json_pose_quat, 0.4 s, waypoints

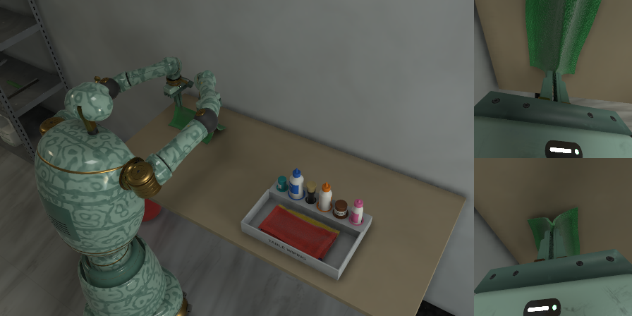R 648 -94 95, 1 0 -100, -100 6 -1, 4. L 660 109 97, 0 1 -100, -100 7 0, 4. Base. Camera -509 -1196 1379, 55 46 -70, 58 -81 -8
{"right": {"position": [0.648, -0.094, 0.095], "rotation": [0.006, -0.686, 0.727, -0.004], "gripper": 0.004}, "left": {"position": [0.660, 0.109, 0.097], "rotation": [0.005, -0.683, 0.730, 0.006], "gripper": 0.004}, "base": [0.000, 0.000, 0.000]}

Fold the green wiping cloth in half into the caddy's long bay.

{"right": {"position": [0.617, -0.094, 0.137], "rotation": [0.002, -0.689, 0.724, -0.001], "gripper": 0.000}, "left": {"position": [0.626, 0.108, 0.138], "rotation": [0.006, -0.686, 0.727, 0.006], "gripper": 0.000}}
